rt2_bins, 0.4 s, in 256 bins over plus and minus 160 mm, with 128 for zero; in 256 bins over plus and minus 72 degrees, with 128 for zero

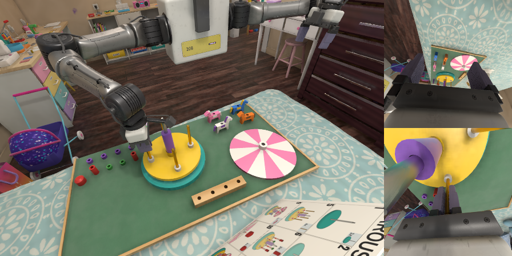R 518 -391 136, 0 1 -100, 99 -17 0, 9. L 419 321 290, 1 -24 -97, 100 4 0, 94. Base. Camera 926 -345 542, -70 20 -68, 36 93 -9

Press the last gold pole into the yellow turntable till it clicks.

0 128 128 114 128 127 128 254 128 128 128 128 128 128 0 128 128 128
